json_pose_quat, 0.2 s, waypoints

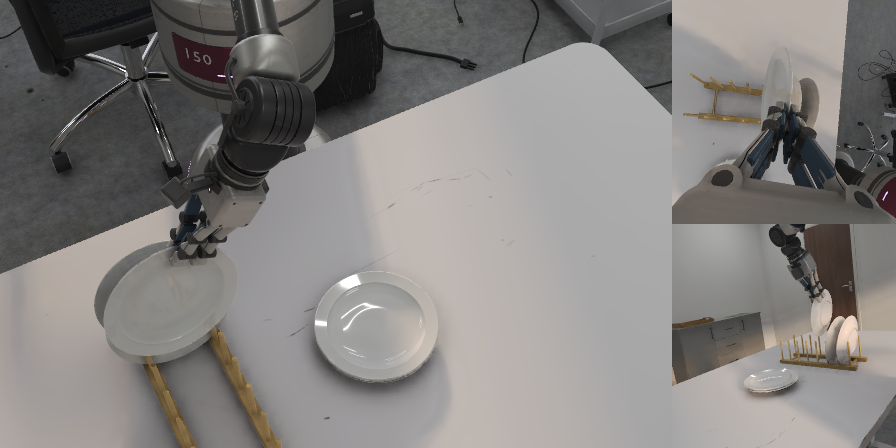R 656 201 283, 25 -42 -87, -76 -65 10, 6. Camera 1203 591 1227, -55 -19 -81, -31 95 -2
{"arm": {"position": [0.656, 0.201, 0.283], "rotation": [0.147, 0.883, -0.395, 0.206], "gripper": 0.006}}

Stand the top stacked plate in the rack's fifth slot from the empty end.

{"arm": {"position": [0.661, 0.206, 0.245], "rotation": [0.184, 0.875, -0.403, 0.194], "gripper": 0.000}}
